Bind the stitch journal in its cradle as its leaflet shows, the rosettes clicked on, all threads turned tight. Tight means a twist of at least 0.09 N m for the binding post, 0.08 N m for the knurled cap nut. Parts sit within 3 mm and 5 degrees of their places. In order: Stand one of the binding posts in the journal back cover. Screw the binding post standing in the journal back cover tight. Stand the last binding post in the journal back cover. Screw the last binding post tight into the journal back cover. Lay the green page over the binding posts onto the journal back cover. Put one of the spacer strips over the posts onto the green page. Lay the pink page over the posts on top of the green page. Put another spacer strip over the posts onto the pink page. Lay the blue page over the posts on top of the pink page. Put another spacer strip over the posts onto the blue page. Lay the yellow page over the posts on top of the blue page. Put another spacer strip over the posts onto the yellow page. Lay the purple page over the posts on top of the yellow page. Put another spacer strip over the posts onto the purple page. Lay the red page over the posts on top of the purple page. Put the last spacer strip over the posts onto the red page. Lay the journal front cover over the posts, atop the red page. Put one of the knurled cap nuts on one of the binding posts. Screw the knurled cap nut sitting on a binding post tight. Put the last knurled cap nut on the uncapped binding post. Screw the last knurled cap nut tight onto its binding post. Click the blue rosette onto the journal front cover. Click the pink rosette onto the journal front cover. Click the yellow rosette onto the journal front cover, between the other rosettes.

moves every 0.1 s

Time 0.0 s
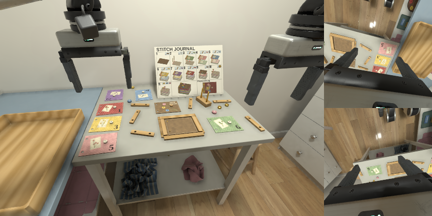C535 R560540318500600500402500483110e606486263 L461539330500600500402500482110e410502282 E490536

hold
B500500496
B500500487
B500500474
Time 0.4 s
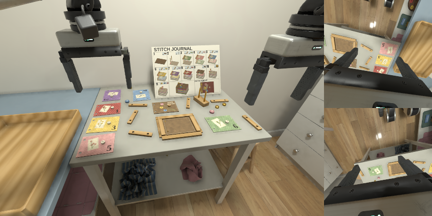C535 R561540317500600500401500484110e606486263 L462539330500600500401500483110e410502282 E490536

L501500500 B500500461
R501500499 B500500449
L501500500 B500500439
L501500500 B500500432
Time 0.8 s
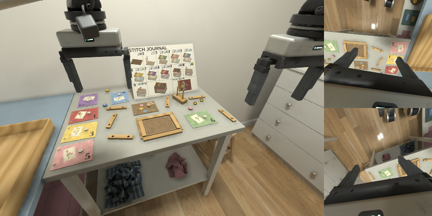C536 R564546313500600500401500486110e607491259 L465545328500600500401500486110e411508280 E490536

R501500500 B500500428
L501500500 B500500425
B500500424
B500500427
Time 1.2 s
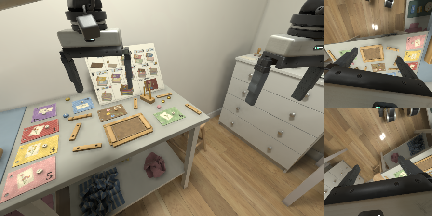C535 R566546313500600500401500486110e610492260 L468546328500600500401500485110e414509279 E490536

B500500432
B500500439
L499500500 B500500447
B500500458
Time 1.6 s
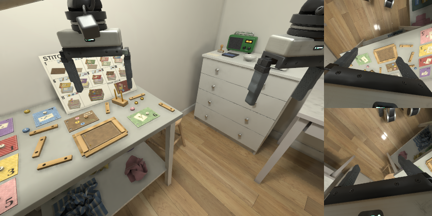C536 R570544316500600500401500485110e614490262 L471543330500600500401500485110e418506282 E490536

R499500500 B500500470
L499500500 B500500484
R499500501 L498500500 B501500497
R499500501 B507500511
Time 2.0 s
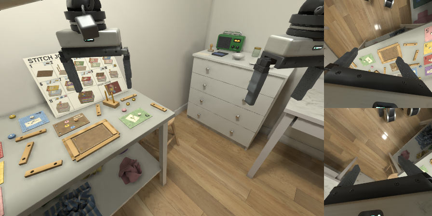C535 R562541317500600500401500483110e608486261 L463540329500600500401500483110e412503282 E490536

B515500525
L499501501 B523501538
B529501549
R498500501 B535502559
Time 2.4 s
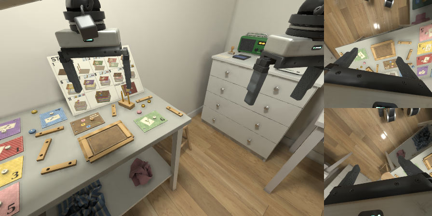C536 R559542321500600500402500481110e608488263 L460542331500600500402500481110e412505282 E490535

B540502567
B543503572
L499500500 B545503575
B545503575
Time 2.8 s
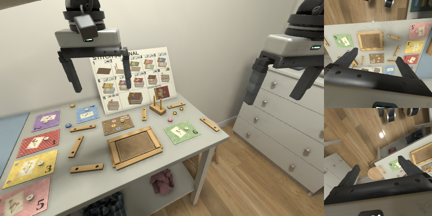C535 R559543323500600500402500481110e609487263 L460542332500600500402500481110e413505284 E490536

L499500500 B543503572
B540503567
B535502560
B529502550
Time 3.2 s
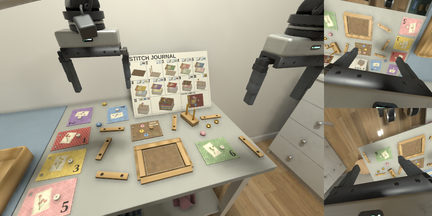C535 R561542321500600500402500481110e609486263 L462541331500600500402500481110e413504282 E490536

B523501539
L501499499 B516500526
R501500499 B507500513
R502500498 L502499499
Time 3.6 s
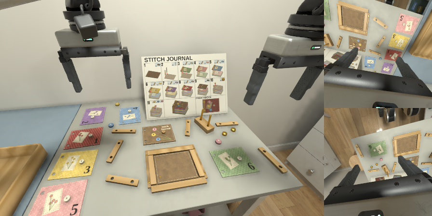C536 R563544316500600500401500484110e609489260 L464543328500600500401500483110e413506281 E490536

hold
L501500500
hold
hold
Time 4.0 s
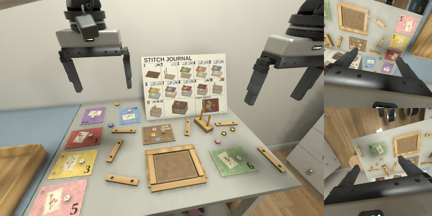C536 R563544316500600500401500484110e609489260 L464543328500600500401500483110e413506281 E490536

hold
hold
R502500501500501500500
R505499502501502501500
R510498503502504502500
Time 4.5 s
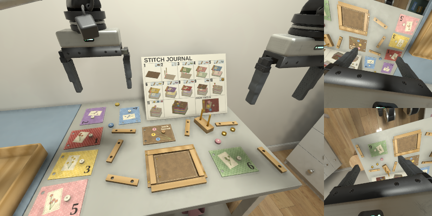C536 R564544317499600501401499486110e610490260 L464543329500600500401500483110e413506281 E490536

R515497504502506503500
R519497505503508503500e511509489
R523498506503509504500e512511487
R526500506503510506500e515517487
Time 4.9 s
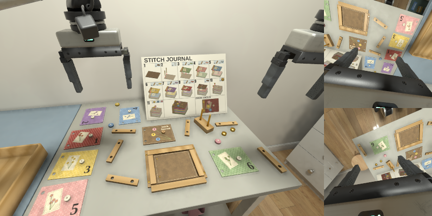C536 R573543319493600506400493498110e615494256 L464543328500600500401500483110e413506281 E490536

R529502506503511507500e517522487
R530505506503512507500e517526488
R530508506502512508500e516529489
R528513506501512509500e515532492
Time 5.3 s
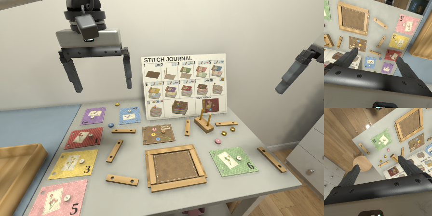C536 R586545321482598511403481515110e622505250 L464543329500600500401500483110e413506281 E490536

R525517507500511509500
R521522508500509509500
R515526510499506510500e509541504
R508529512498504510500e506543511
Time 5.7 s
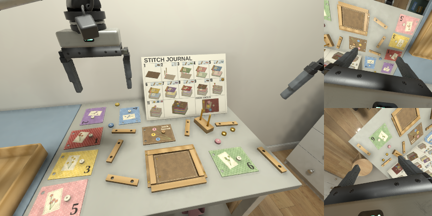C536 R594555325469594513410466526110e627522250 L464543329500600500401500483110e413506281 E490536

R500531514497502509500e502540518
R491531517496499508500e498538523
R483530519496496506500e493535529
R476527521497494505500e489529532
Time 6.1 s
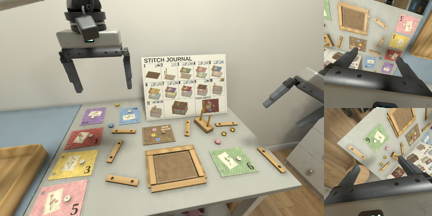C536 R589569333458590507413458526110e626539260 L464543329500600500401500483110e413506281 E490535

R470523522497492503500e485522536
R466518523497490500500e481516539
R463513522498489498500e479509538
R462508521499489496500e477502538
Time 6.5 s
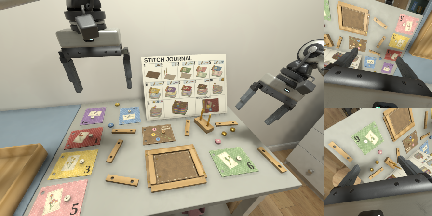C536 R574576343458591497410459514110e618546276 L464543328500600500401500483110e413506281 E490536

R463503520500489494500e475497537
R465499520501489492500e473494535
R467495518502489490500e474488530
R471492516503490489500e474484528
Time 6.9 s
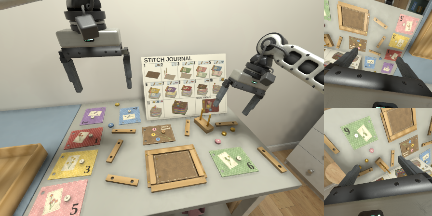C536 R559575351471595492404471498110e607543291 L464543329500600500401500483110e413506281 E490536

R475489515504491489500e475483524
R479488514504493489500e477480520
R482487512504494490500e479481517
R486487510504495490500e481483512
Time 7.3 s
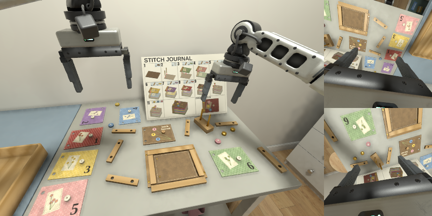C536 R550569357488599495402487486110e596535300 L464543328500600500401500483110e413506281 E490535

R489487509504496491500e484484509
R492488507503497493500e486486508
R494490505503497494500e490488505
R496494504502498496500e493492503
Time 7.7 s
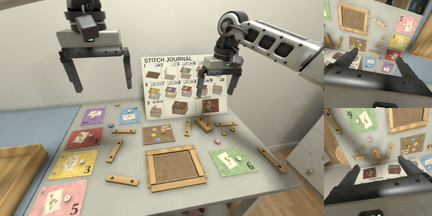C536 R547565359499600499402499481110e590529304 L464543329500600500401500483110e413506281 E490535

R498497502501499498500
R499499501
hold
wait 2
B500500505
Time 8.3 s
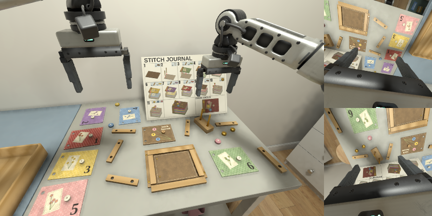C536 R547564360500600500402500481110e589528304 L464543329500600500401500483110e413506281 E490536

B500500519
R499500500 L499500500 B500500537
B500500549
R498500500 B500500550
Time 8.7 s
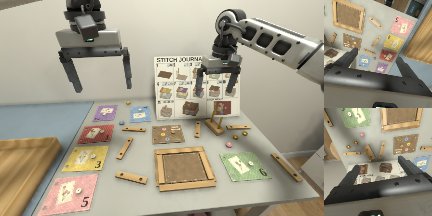C534 R544563363500600500402500480110e587526307 L462541330500600500402500482110e411504282 E490536

B500500540
B500500522
R502500500
hold
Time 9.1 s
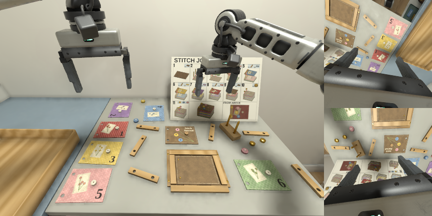C536 R545566363500600500402500480110e588529308 L463544331500600500402500482110e412508283 E490536

L501500500
hold
hold
hold
R506504502500501500460
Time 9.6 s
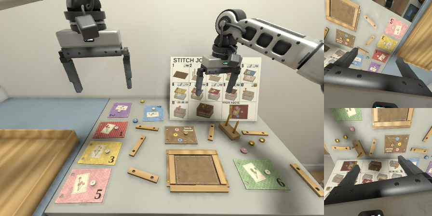C536 R545566363500600500402500480110e588529308 L463544331500600500402500482110e412507282 E490536

R514509504500503500460
R528517507500506500460
R539523509500507500460
R545527511500508500471
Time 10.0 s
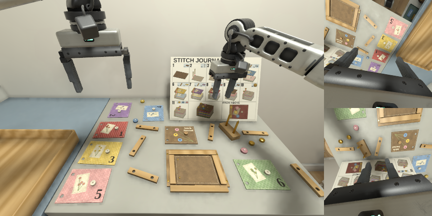C536 R556572366500600500401500487030e592532306 L463544331500600500402500482110e412507282 E490536

R544530511500509500500
R532531508500507500500
R517530505
R506523502501501499500
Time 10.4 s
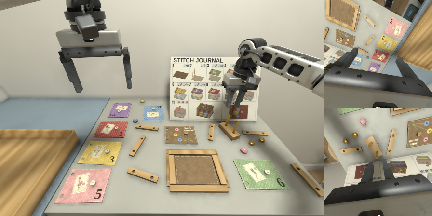C535 R572582368499600499400499498026e598534302 L465541331500600500401500483110e414504284 E490536

R502515500
R500507500
hold
hold
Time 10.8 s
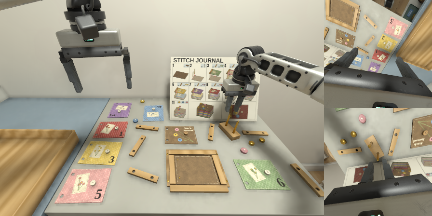C536 R570590370500600500400500497026e597539303 L463544331500600500402500482110e412507282 E490536

hold
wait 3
R500505500
R500512500
R501520499
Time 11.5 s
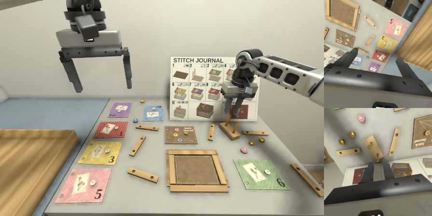C536 R570593370500600500400500497026e597540303 L463544331500600500402500482110e412507283 E490536

R500523500
R500520500
R500514500
R500509500
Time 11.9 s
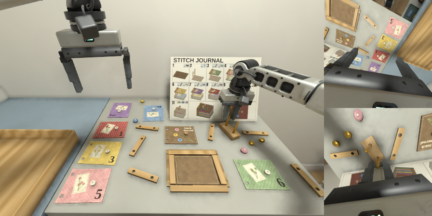C536 R570601370500600500400500497026e597543303 L463544331500600500402500482110e412507282 E490536

R500506500
hold
hold
R500500500500500500474
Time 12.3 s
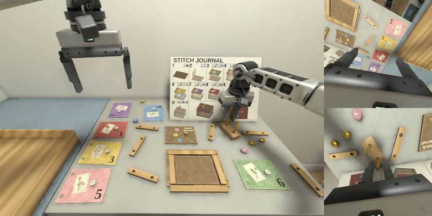C536 R570602370500600500400500497026e597544303 L463544331500600500402500482110e412507282 E490536

hold
hold
hold
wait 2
R500493500
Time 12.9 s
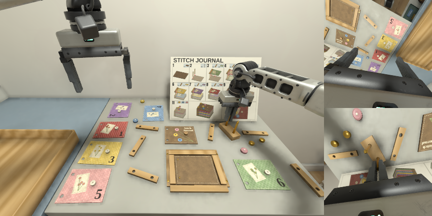C536 R570602370500600500400500497007e597544303 L463544331500600500402500482110e412507282 E490536

R499483499
R493469495500497500500
R485463488500492500500
R471476477499485500500
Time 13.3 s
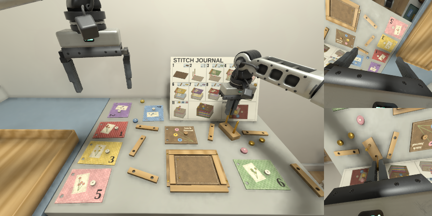C536 R567591367500600501400500491007e598540302 L463544331500600500402500482110e412507282 E490536

R458495466499478500500
R451507462499475500500
R450509461499474501500
R450510461499474501500
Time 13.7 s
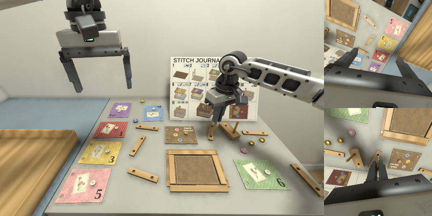C536 R547591352500600500410500457007e599541301 L463544331500600500402500482110e412507283 E490536

R450510461500474500500e489501508
R451510462500475500500e484501511
R454509464499477501500
R461508469499480501500
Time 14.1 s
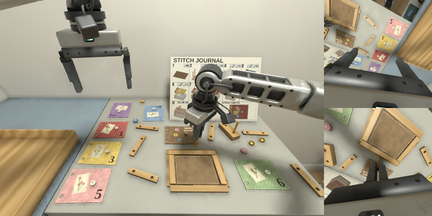C536 R527595335500600500431500427007e593542306 L463544331500600500402500482110e412507283 E490536

R469506476500484500500
R479504484500489500500
R488503490500493500500
R495501495
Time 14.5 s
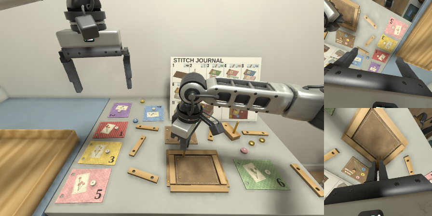C536 R517597327500600500446500416007e587544309 L463544331500600500402500482110e412507283 E490536

hold
hold
R500500501
hold
hold
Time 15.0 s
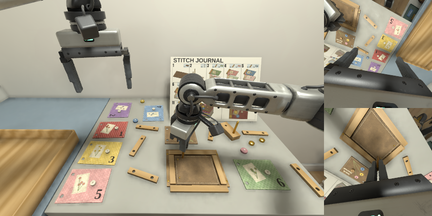C536 R517597327500600500446500416007e586544309 L463544331500600500402500482110e412507282 E490536

hold
R495500500
R490501501
R490503501499500500500
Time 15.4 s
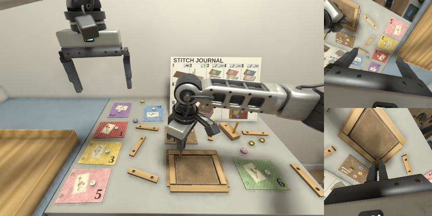C536 R514597327500600500446500416007e584544310 L463544331500600500402500482110e412507282 E490536

R493505501
R497506501
R499505500
R500504500
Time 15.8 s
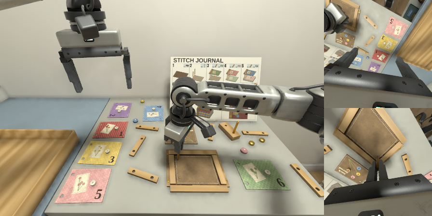C536 R513600327500600499446499416007e583545310 L463544331500600500402500482110e412507282 E490536

R500503500
R500502500
hold
hold
R500501500500512500500
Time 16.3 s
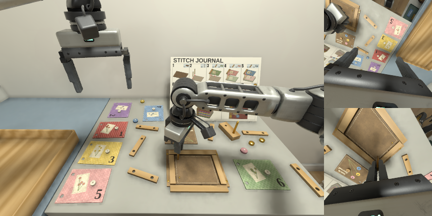C535 R512600327500600500445500417007e583545310 L463544331500600500402500482110e412508283 E490536

R500501500500527500500
R501501500500541500500
R501501500500550500500
R501501500500555500500
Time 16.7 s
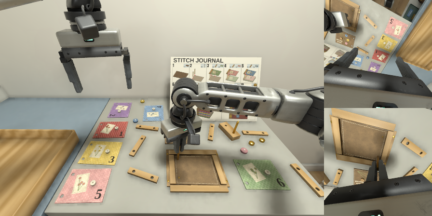C536 R513600327500600500406500467007e583547310 L463544331500600500402500482110e412508283 E490536

R501501500500556500500
R500501500500555500500
R500501500500555500500
R500501500500556500500
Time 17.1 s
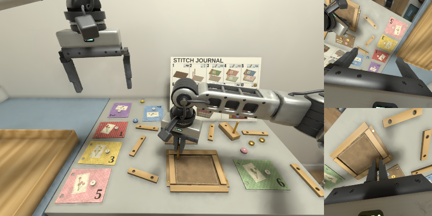C536 R513600327500600500412500547007e583548310 L463544331500600500402500482110e412508283 E490536

R500501500500556501500
R500501500500555501500
R500501500500555500500
R500501500500556500500
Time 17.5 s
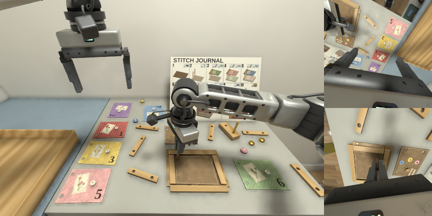C536 R513600327500600500475500597007e583550309 L463544331500600500402500482110e412508283 E490536

R500501500500556500500e499502500
R500501500501556500500
R500501500501556500500
R500501500500555500500
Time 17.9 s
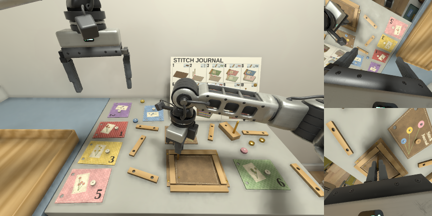C536 R513600327500600500555500583007e583552309 L463544331500600500402500482110e412507283 E490536

R500501500500555500500
R500501500501556500500
R499501500501556500500
R499501501500555500500
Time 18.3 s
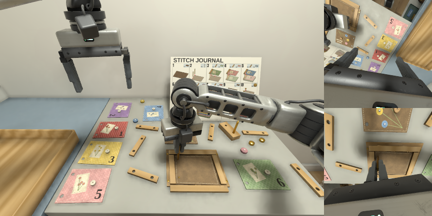C536 R513600327500600500599500515007e582554309 L463544331500600500402500482110e412507283 E490536

R499501501500555500500
R500501500501556500500
R500501500501556500500
R500501501500556500500
